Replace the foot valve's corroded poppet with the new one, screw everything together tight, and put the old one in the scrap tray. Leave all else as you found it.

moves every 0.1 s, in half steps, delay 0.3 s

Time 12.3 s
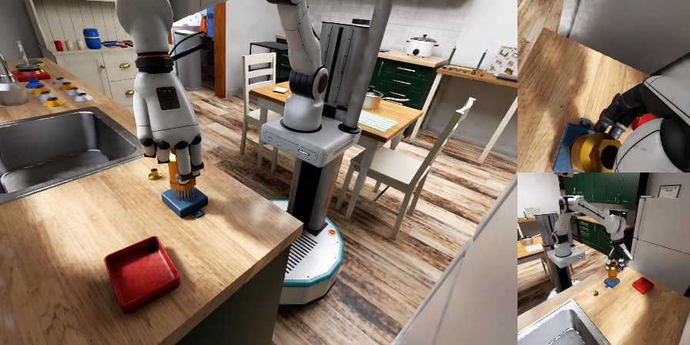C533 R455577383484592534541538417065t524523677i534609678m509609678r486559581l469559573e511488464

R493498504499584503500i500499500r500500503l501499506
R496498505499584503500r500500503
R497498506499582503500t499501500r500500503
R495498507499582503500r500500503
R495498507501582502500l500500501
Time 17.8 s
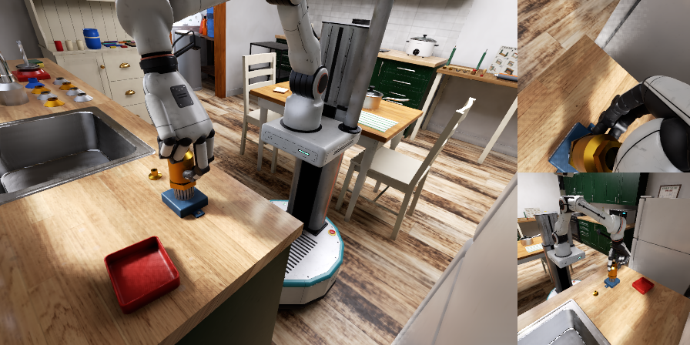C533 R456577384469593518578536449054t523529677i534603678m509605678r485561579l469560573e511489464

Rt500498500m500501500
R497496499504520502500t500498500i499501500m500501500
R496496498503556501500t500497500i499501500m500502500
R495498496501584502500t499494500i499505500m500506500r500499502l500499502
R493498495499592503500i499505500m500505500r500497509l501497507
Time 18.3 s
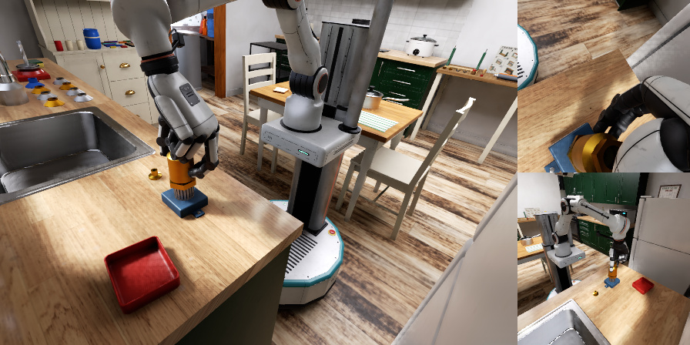C533 R456577383465593511588537471059t524527677i535606678m510607678r485561579l469560573e510491461

R494498497498590501500t498498500i499504499m499502500r500498506l501498505
R495498499498590501500i500501500r501496506l501498507
R494498501499588503500i500499500r501498505l500500504
R492498502499586503500m500499500l500500502
R492498502499586503500r500500503l501500502
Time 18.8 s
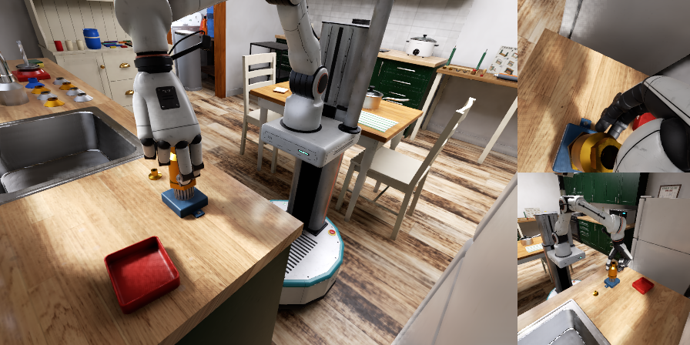C533 R455577383484592535541538417070t522521677i533612678m509612678r486558586l469557578e511489464

R493500504499584503500r499500502
R493498504498584504500r499501502
R494498506499582503500r500501502l500499501
R495498507499582503500l500499501
R496498509501584502500
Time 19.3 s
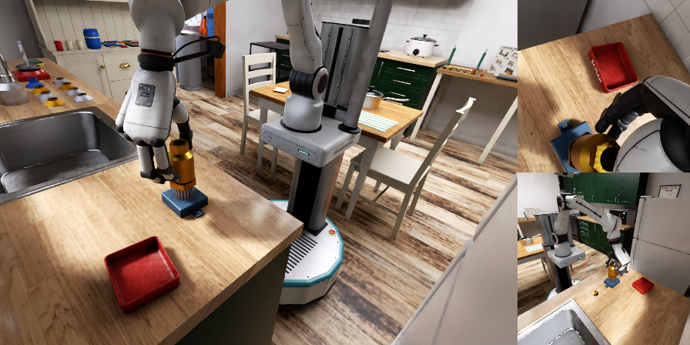C533 R455577383514592536467539414069t521521677i533611678m509611678r486556592l470557583e515485468

R496498509501584502500
R499498510501584502500
R500500512503588501500
R502498511503594501500
R502498511504598502500
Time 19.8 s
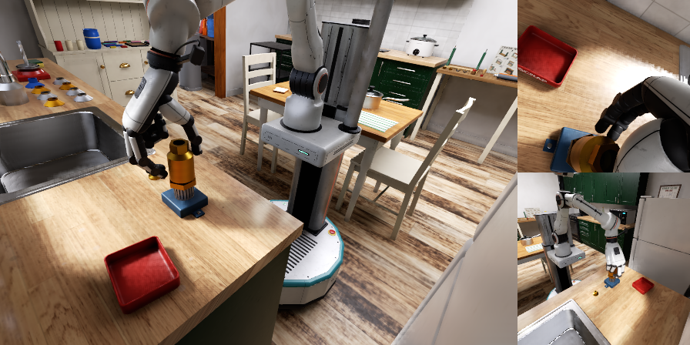C533 R454577384535593514415538463069t521521677i533611678m509611678r486557594l470556584e518482471

R504498511503604501500t500501500
R507500512503608501500
R509500511504612500500
R510500510503614498500
R513500506502618499500
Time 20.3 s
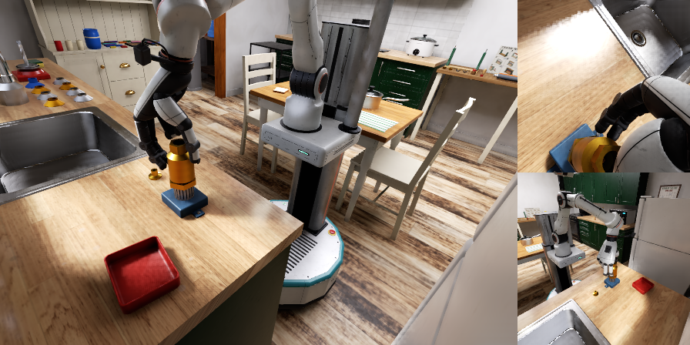C533 R454577384533592480419538545069t521521677i533611678m509611678r486557594l470556584e520482469

R515500505502618499500t500502500i500498500m500498500
R515500503502616499500t500505500i500495500m500494500
R513500499501610497500t500505500i500495500
R509500499501578497500t500505500i500494500m500494500
R504500502501530497500t500499500i500494500m500499500
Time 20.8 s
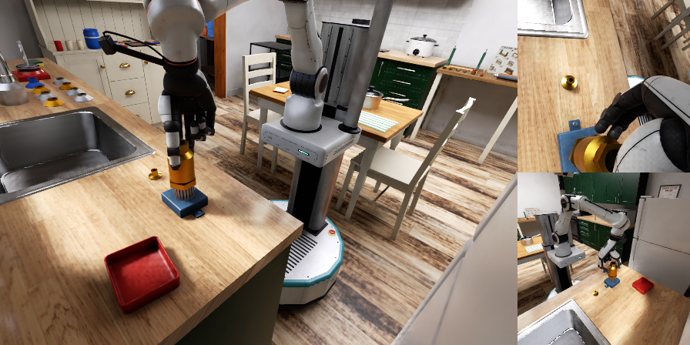C533 R455577385501592462494538592068t521522677i533611678m509611678r486557594l470556584e517486463

Rt500507498i500496499m500495498r500500499
R501500502499500498500t502522496i499491498m500490497r500500496l501500497
Rt503535492i498486497m500484495l501501496
Rt503535492i498485497m499484495r500500496
Rt502535491i498483497m499482495r500500496l501501496
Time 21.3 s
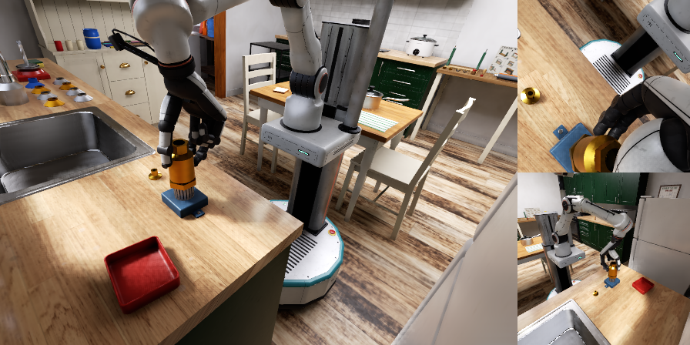C533 R456577385482593468545537581057t521526676i534604678m509606678r486557593l470556584e514490460

R499498503498486501500r500500496
R496498505496444500500r500501496l500501497
R491498505496406500500m500482495r499501496l500501497
R489498504497388502500
R489498502497382502500r499501496l500501497
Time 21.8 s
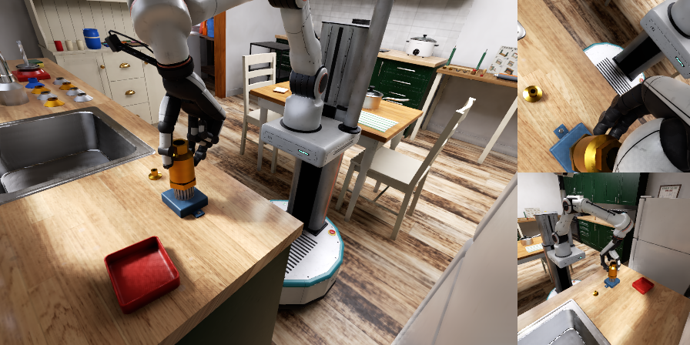C533 R455577385484593468541536584054t522529676i534603678m508605678r486557587l470557578e514490459

R488498500496384500500
R490498499496384500500r500502497l500501497
R492496498496384500500
R494496497496388500500
R494498497495392499500i498485497r499502499
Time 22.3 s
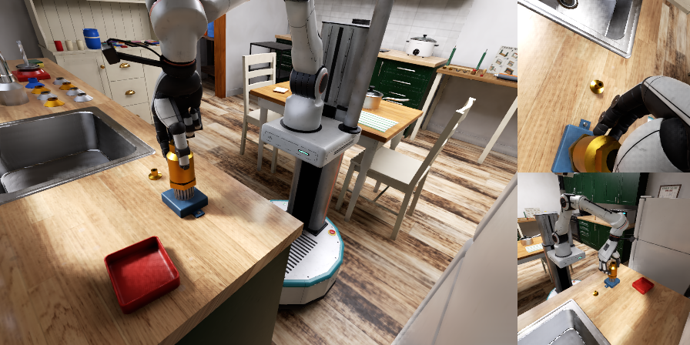C533 R455577384520593469452537580055t522528677i534602678m508605678r486558581l469559574e518485464

R495498496494400497500
R496496498494406497500
R498496497494410497500
R499498498496412498500t499536490m500484495
R499496498498414497500
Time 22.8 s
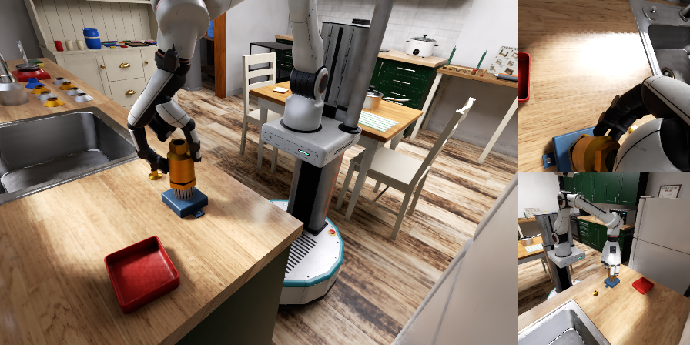C533 R455577383537593505408537491055t523527677i534602678m508604678r485561579l469560572e520482469

R499496498497416495500
R500496500499416494500
R500496500500416496500t498536491
R501498502500416496500
R501496502501418497500
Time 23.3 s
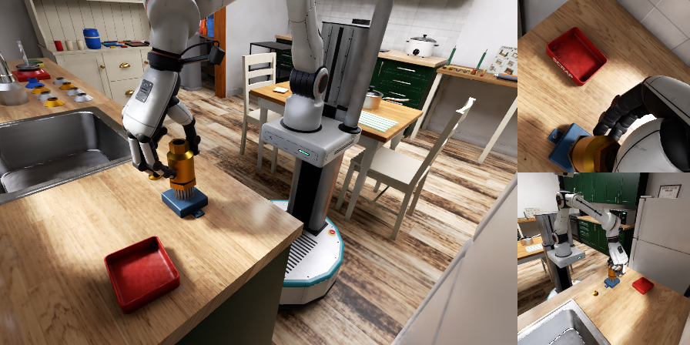C533 R455577383523593528438537431055t524527677i534602678m508604678r485561579l469560572e518482471

R501496502502416496500
R502496503502414496500t497536491
R500496504503412498500
R500498504503412501500
R501498506503412501500
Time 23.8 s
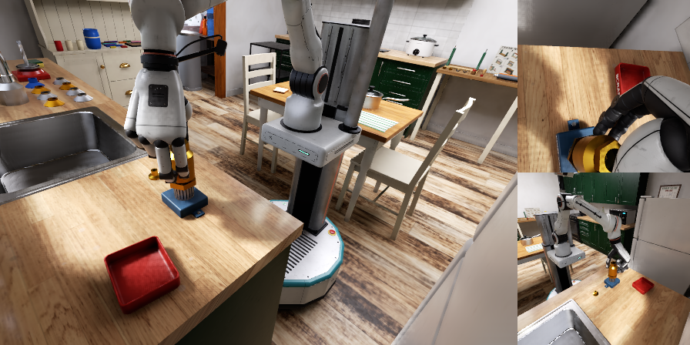C533 R456577383494593536514536408055t524527677i534602678m508604678r485561579l469560572e514485468

R501498506504408500500
R500498507504406500500t496535490i498484496m500483495
R499496505503426501500t498518497i499492499m500491498
R498496501504468502500t500499500i500499500m500499500
Rt501498500i500501500m500501500
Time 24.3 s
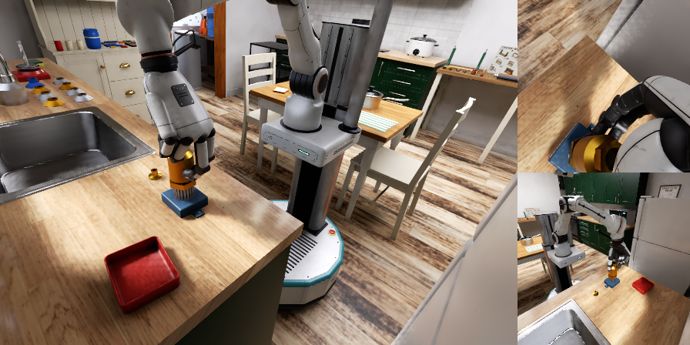C533 R456577384469593518579536450054t523528677i534603678m508605678r485561579l469560572e511489464

Rt500498500
R496496498504522502500t500498500i499501500m500502500
R495496496501558502500t500498500i499501500m500503500
R493498495501584502500t499494500i499506500m500506500r500498505l501498505
R494498497501594502500t499496500m500504500l500498504
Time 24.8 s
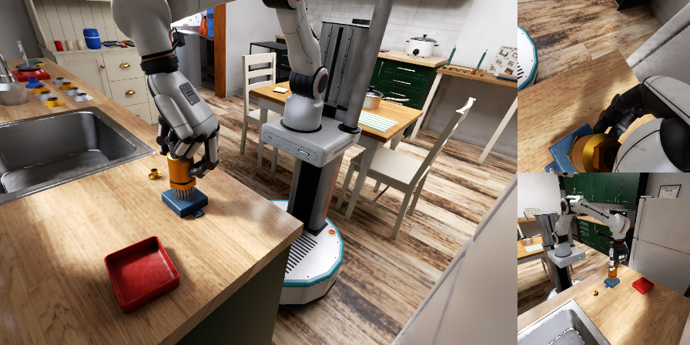C533 R456577383465593512588537469060t523526677i535606678m509607678r485561579l469559572e510491461

R494500497499592503500t499498500i499505499m500501500r501496506l500497508
R493498500497590502500i500501500r501499507l500499505
R494496501497588502500t499501500i500499500r500499506l501500504
R492498502498586501500r499501505l501500502
R492498502499586503500r500500503l501500502
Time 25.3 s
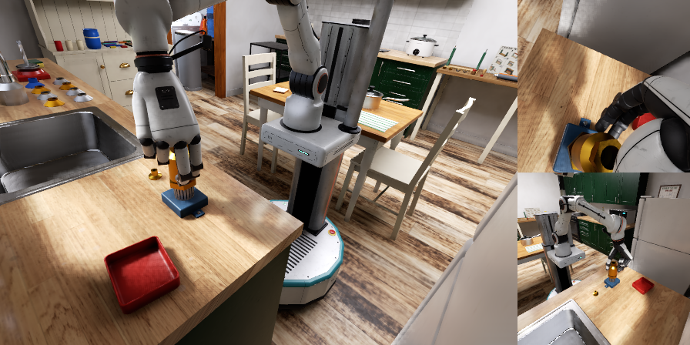C533 R455577383482592534547538420070t522521677i534612678m509612678r486558585l469557577e511489464

R493498504499584503500r500500503l501500502
R494496506499584503500l501500502
R492498507499584503500
R495498507499582503500l500499501
R498498508501582502500l500499501
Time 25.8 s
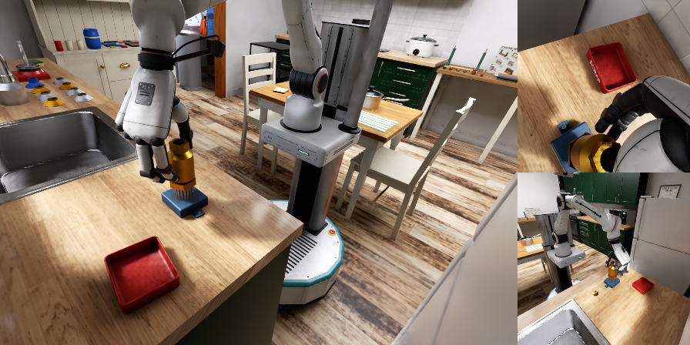C533 R455577383515592535466538414068t522522677i534612678m509611678r486557593l470556583e515484469

R498498508502582503500
R497500511502586503500
R500498512503588501500
R502498511503592501500
R502498511503598501500
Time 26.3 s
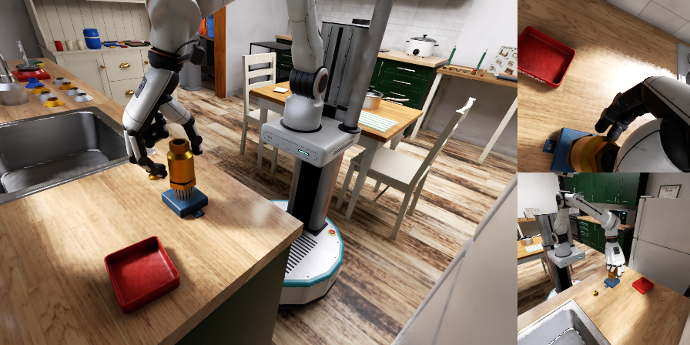C533 R454577384535593514414537464069t521521677i534612678m509611678r486557594l469555584e519482471

R504498511503602501500
R507498512503608501500
R509500511502612499500
R510500510502616499500
R513500506503618498500
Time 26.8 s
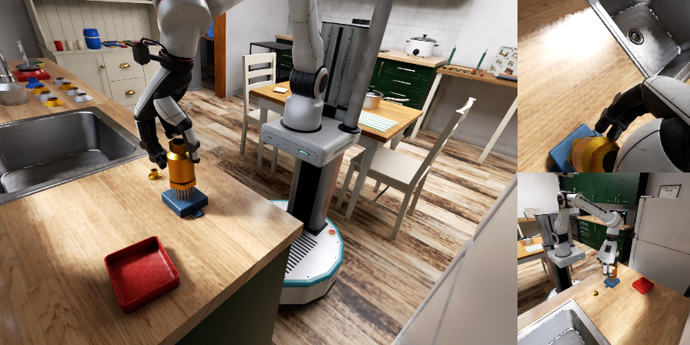C533 R454576384532593480420538547069t521521677i534612678m509611678r486557594l469555584e520482469

R514500504503616498500t500502500i500498500m500497500
R513500502502614499500t500505500i500495500m500494500
R513500499501610497500t500505500i500495500
R510500501501572497500t500505500i500494500m500499500
R504500502501528497500t500504500i500494500
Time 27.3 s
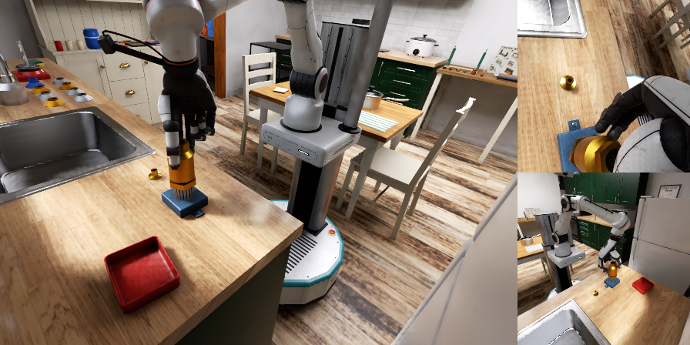C533 R455576384496593462506538592066t521522677i534611678m509609678r486557594l469555584e517487463

Ri500498500m500497499
R501498502t501516497i499493498m500490497r500500497l501501498
R501498502497496499500t502529493i498487497m500484495r500500496l501501496
R498498504497462499500t503535491i498484496m500483495r500500496
R493496504498418501500r500500496l501501496
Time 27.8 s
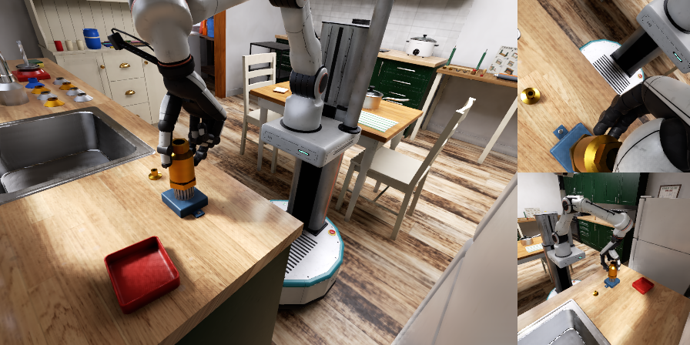C533 R456577385482593468545537581058t521526677i534605678m509607678r486557594l470555584e514490460

R489496504498392501500t502534491i498483497m500481495r500500496l501501497
R489496504498382501500r500501496l501501497
R489496502497382502500r500501496l500501497
R490496499497382502500
R491496496496386500500t501536491i498485497m499483495r500501496l500501497
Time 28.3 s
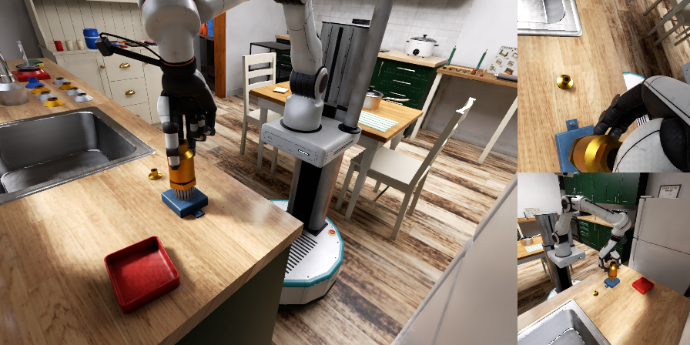C533 R455577384506593464489537592055t522528677i534603678m509605678r486557587l470557578e516488462

R491496496496386500500
R494496497496392500500t500536491r499501497l500501497
R496496498495400499500
R496496498495404499500r499502498
R496496498496410498500
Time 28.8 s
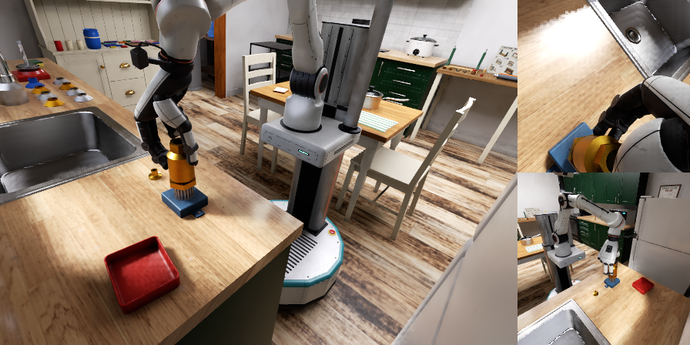C533 R455577384534593486416537541055t523527677i534603678m508604678r486558582l470559574e519483467

R497496499495412496500
R497496499495414496500t498536491r500501499
R499496498498418497500
R500496500498418497500
R500496500500418496500
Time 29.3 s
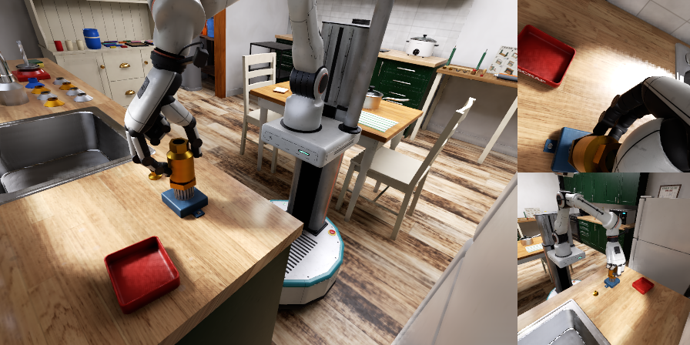C533 R455577383532593518417537459055t524527677i534603678m508604678r486560580l469559572e519482471

R500496500500418496500
R501496502500416496500
R501496502501416497500t496536491m500484496
R501496502502414499500
R500496504503414498500
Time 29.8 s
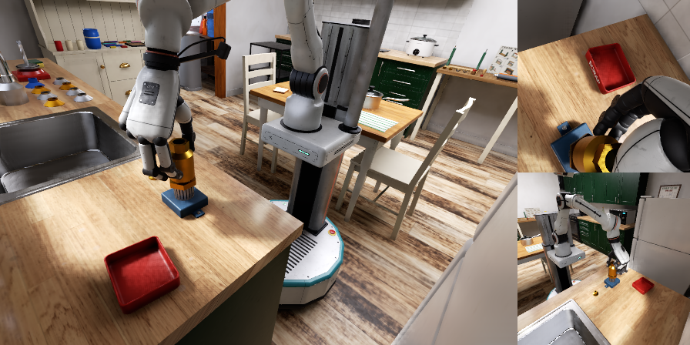C533 R456577383508593536478536410055t524527677i534603678m508604678r486561579l469559572e516483470

R500496504503412498500
R500496504503410498500
R501496506503410498500
R500498507503408501500t495535490m500483495
R499498505504416502500t496525495i498489498m500488497
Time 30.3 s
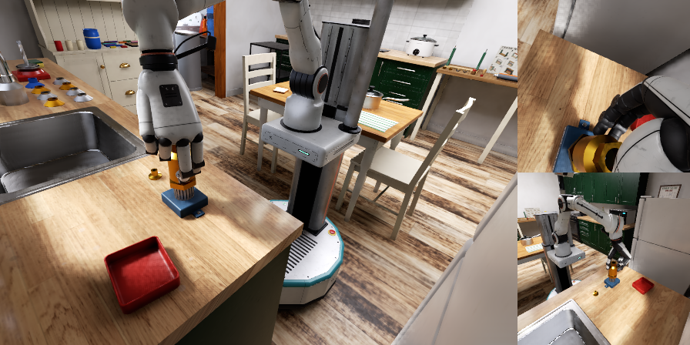C533 R456577383479593529552536422055t524528677i534603678m509605678r486561579l469559572e513487466

R498496501504450502500t499507499i500497499m500496499
R496496498505484501500t501499500i500501500m499500500
Rt501498500m500501500
R499496498504510502500t499497500i499500500m500501500
R496496498502544503500t499497500i499501500m500502500
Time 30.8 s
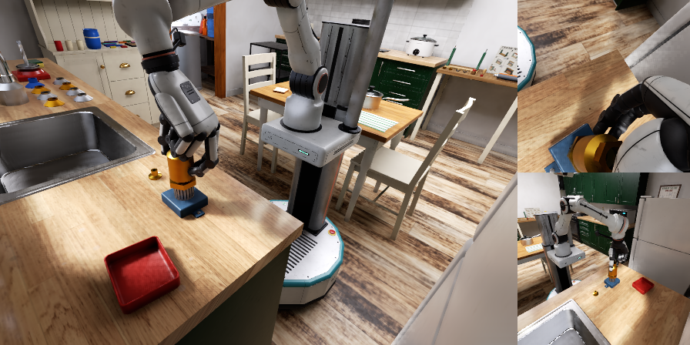C533 R456576384465593510588536470056t524528677i535605678m509606678r486561579l469559572e511490462

R495498496501578502500t499494500i499505500m500506500r500499502l500499502
R494498497500592500500t498495500i499505500r500499505l500498505
R494498497498592501500t498497500i499504500m500502500r500498505l501496506
R495498499499592503500t499500500i500501500r500498509l501498507
R493498500499588503500t499501500i500499500l500500505
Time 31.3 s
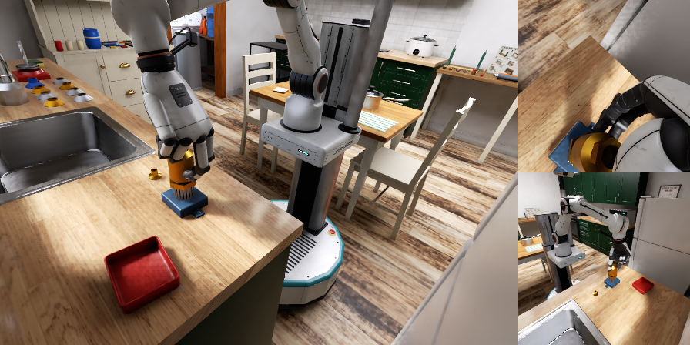C533 R455576383472593525570538440067t523522677i534610678m509611679r486560581l469559573e510490462

R491498501498588501500r500501505l500501504
R492498502498586501500r500500503
R493498504499586503500r500500503l501500502
R494498506499584503500l501499501
R494498506499584503500r500499501l501499501
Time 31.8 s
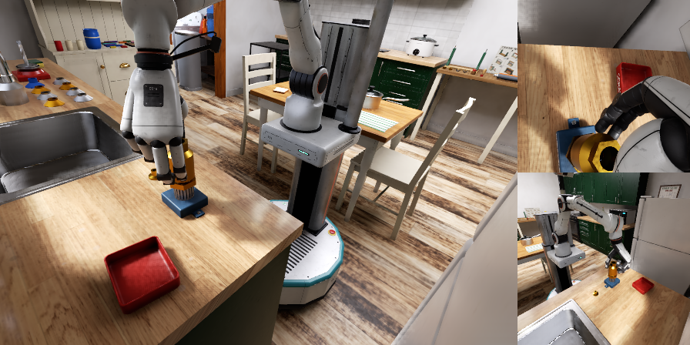C533 R455576383501592538502538408069t522521677i534611678m509612679r486558591l469557582e513486466

R495498507499584503500l501499501
R495498507501584502500
R496498509501584502500
R497500511502586503500
R500498512502588503500
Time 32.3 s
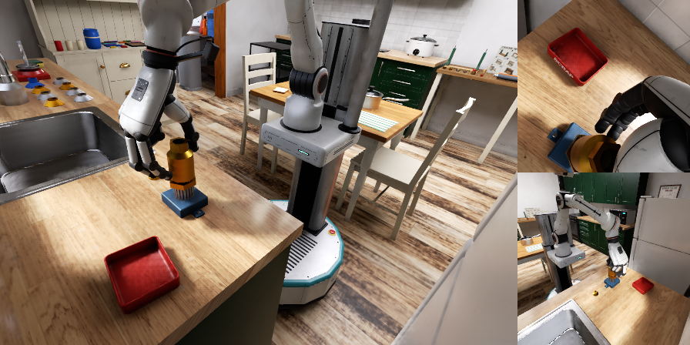C533 R454576383528593526435538435069t521522677i534611678m509612679r486557594l470555584e517483470

R502498511503590501500
R502498511503594501500
R503500512503602501500
R506498510503606501500
R508500509502610499500t500501499m500500499
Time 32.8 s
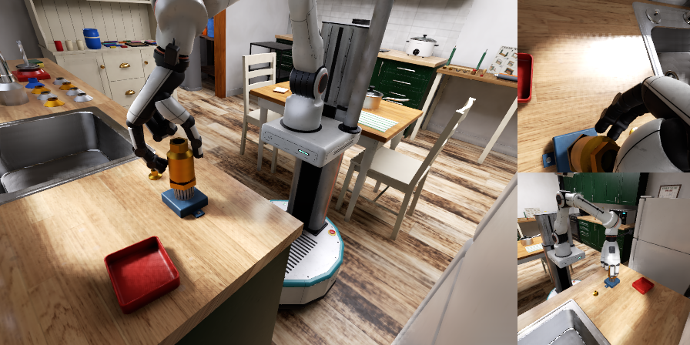C533 R454576384538593501407538496069t521521677i534611678m509612679r486557594l470555584e520481471

R510500510502616499500
R512500509503618498500
R515500505503618498500
R513500502503618498500t500505501i500495500m500495501
R513500502501614497500
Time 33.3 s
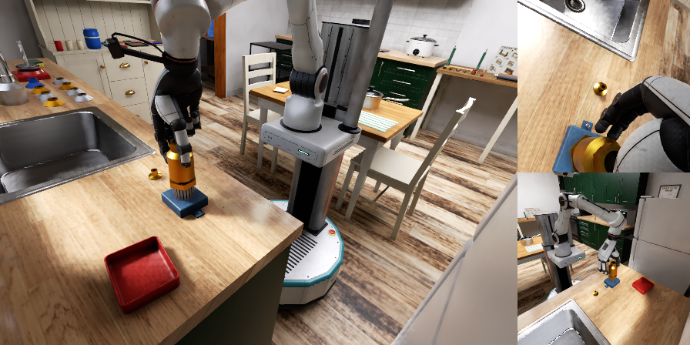C533 R455576385516592465457538582068t521522676i534611678m509611678r486557594l470555584e519484466

R512500500501592497500t500504500i500494500m500495500
R505500501501546497500t500504500i500494500m500500499
Rt500504499i500497499m500496499
Rt501517497i499492498m500490498r500501497l500501497
Rt503530493i498486497m500484496r500500496l501500496
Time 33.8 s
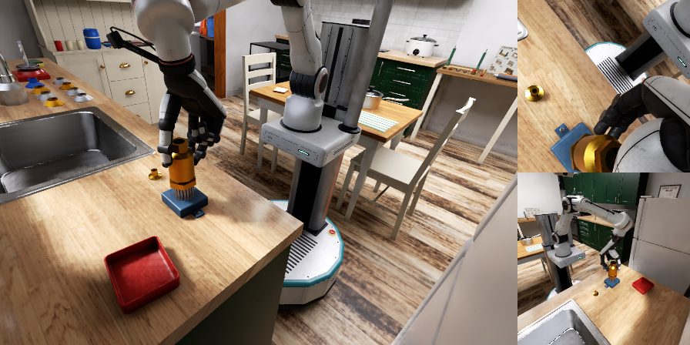C533 R455576385483593466540538583060t521526677i534607678m509608679r486557594l470555584e515489460

Rt503534491i498484497m500483495r500500496l501501496
Rt503535491i498483497m499482495r500500496l501501496
R504496502r500500496
R505496504r500501496l500501497
Rr500501496l500501497
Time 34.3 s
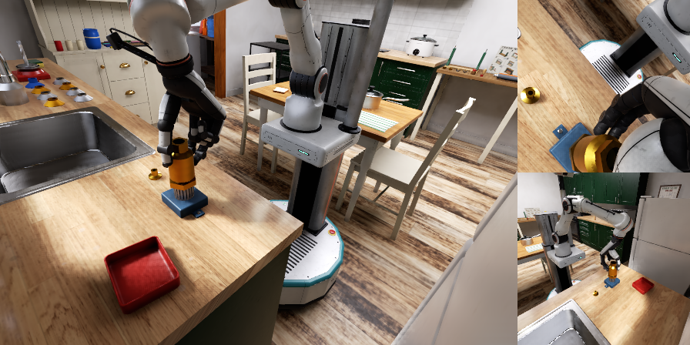C533 R455577384483593468545537582055t522529676i534604678m509606678r486557589l470556580e514490460

hold
Rt502535491m500483495r499501496l500501497
R502496503498496501500
R499496505497458502500
R494496506496414500500r500502498l500501498
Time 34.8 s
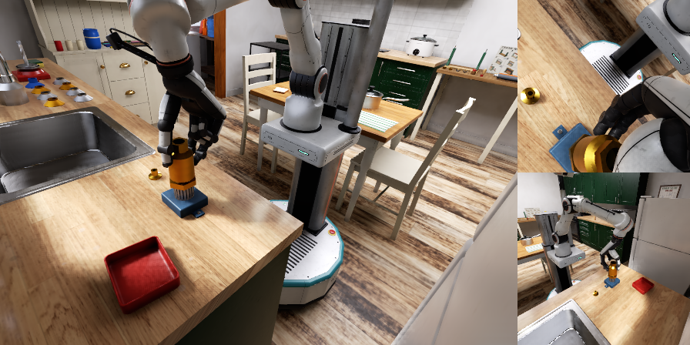C533 R456576385483593468545536582054t522529676i534603678m508605678r486558584l470558575e514490460

R491496505497392499500
R490496503498384501500
R489496502497382502500t501535491r499502499
R491496501496380500500
R492496498496384500500
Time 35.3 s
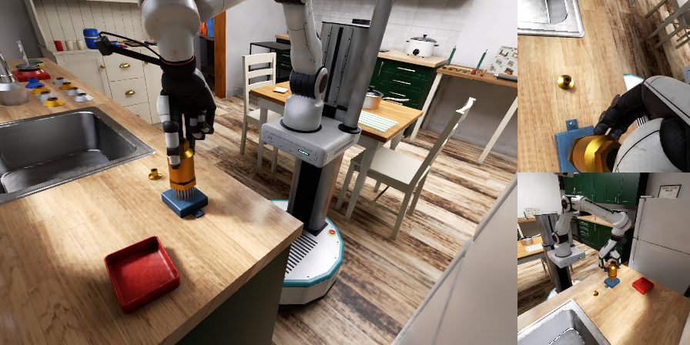C533 R455576385503593463497537593055t522528677i534603678m509605678r486560580l469560572e516488462

R494496497496386500500
R495496496496392500500
R496496498495400499500
R496496498495404499500
R499496498496408498500
